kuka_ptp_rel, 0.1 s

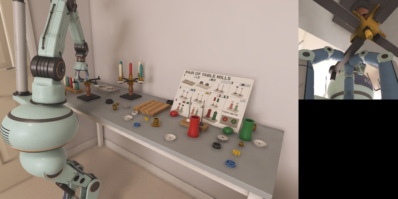R joints -38 17 118 -1 44 126, 281 256 138, -13 0 -99, 5 -100 0, 8, tips 0 -17 132, 6 7 129, -8 7 131. Torso joints 266. Base. Camera -415 -940 475, 74 58 -33, 63 -78 3

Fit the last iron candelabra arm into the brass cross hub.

PTP_REL {A1 0.04, A2 0.04, A3 -0.02, A4 0.01, A5 -0.02, A6 -0.05}
GRIP(11.7)
SET_thumb({thumb_x 0.0, thumb_y -1.9, thumb_z -0.1})
SET_index({index_x 1.1, index_y 1.2, index_z 0.1})
SET_middle({middle_x -1.9, middle_y 1.1, middle_z 1.0})
